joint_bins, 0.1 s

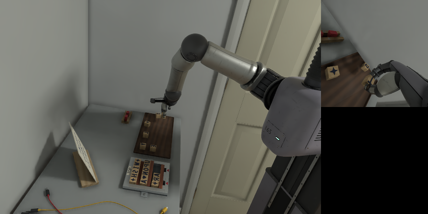R joints 114 14 -41 110 67 8 9, 286 -517 867, -2 -5 -100, -24 -97 6, 21, tips 13 23 105, 19 56 105, 5 56 105, -8 34 49. Torso joints 822. Base. Camera 681 500 1495, -30 -82 -48, -95 27 14

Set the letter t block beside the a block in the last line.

108 104 110 127 115 97 171 19 128 128 128 128 128 128 128 128 128 128 128 128 128 128 128 128
